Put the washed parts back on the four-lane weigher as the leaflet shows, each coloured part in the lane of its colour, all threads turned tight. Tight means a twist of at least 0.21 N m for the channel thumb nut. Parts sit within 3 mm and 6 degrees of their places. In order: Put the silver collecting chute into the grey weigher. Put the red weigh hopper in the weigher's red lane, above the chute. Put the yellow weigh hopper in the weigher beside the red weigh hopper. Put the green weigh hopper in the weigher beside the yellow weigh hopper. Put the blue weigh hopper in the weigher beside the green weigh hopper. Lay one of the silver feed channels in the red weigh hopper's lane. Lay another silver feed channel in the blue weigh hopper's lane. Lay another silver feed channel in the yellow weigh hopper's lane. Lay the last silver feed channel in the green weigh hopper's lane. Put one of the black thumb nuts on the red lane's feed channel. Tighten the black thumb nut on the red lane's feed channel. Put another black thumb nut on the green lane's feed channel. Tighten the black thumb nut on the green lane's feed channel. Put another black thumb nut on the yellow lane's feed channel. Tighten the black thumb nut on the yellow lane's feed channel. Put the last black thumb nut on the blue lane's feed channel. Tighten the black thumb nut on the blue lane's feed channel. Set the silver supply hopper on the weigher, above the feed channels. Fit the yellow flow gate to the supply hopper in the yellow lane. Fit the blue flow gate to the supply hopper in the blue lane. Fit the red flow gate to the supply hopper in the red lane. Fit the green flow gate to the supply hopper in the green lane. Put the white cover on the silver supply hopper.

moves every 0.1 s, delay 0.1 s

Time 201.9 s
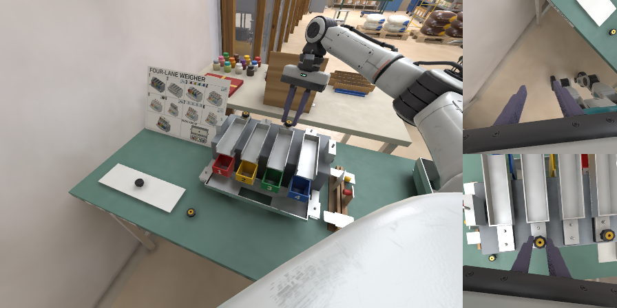C546 R552595378487598482418500558039e591541322 L398570247500600500589500546061e375524179 E473546

hold
hold
R500500500502486499500
R500500500505473497500
R500500500507469497500e501494501
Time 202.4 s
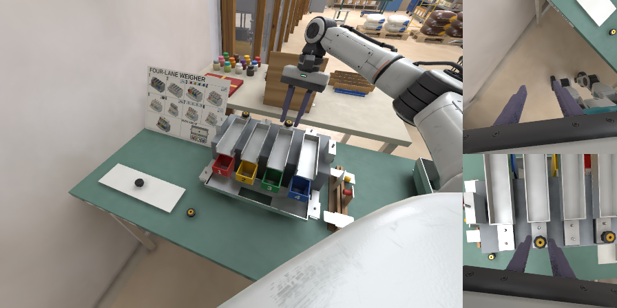C546 R552595378491598483411500546039e590541322 L398570247500600500589500546061e375524179 E473546

R500500500507469498500
R501500500507469499500
R500500500508468499500
R500500500508468500500
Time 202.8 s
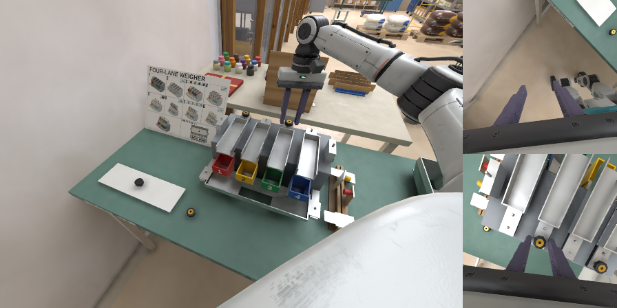C546 R552595378500600492400500500039e593539321 L398570247500600500589500546061e375524179 E473546

R500500500506471502500
R500501500503482501500
hold
R500500500
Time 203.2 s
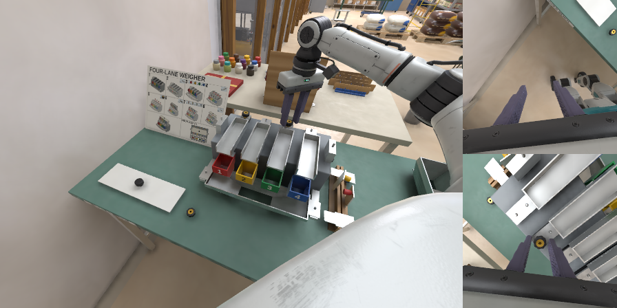C546 R552595378501600500406501466039e596539319 L398570247500600500589500546061e375524179 E473546

hold
R500500500500500501494
R500500500
hold
